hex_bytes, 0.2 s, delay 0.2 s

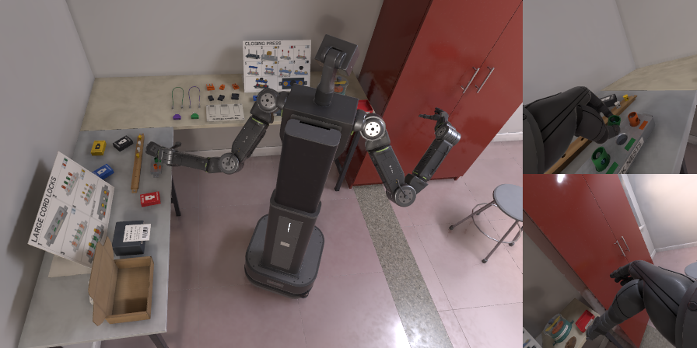R 810 942 1186, -44 32 84, 88 -1 47, 81, tips 13 -10 103, 18 89 104, 3 90 105, -11 90 102, -24 88 86. L -453 1251 1180, -20 83 52, 85 41 -33, 2, tips 13 -29 104, 13 -50 105, 6 -37 54, -8 -36 48, -18 -35 44. Base. Camera 1309, 5 77 64, 100 -6 0

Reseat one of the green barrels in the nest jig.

800800800800800800000800800800800800800800800800800800800800800800800800800800800800FFF80181C8008007E780280180081B80180E81E7FC80080C800800800
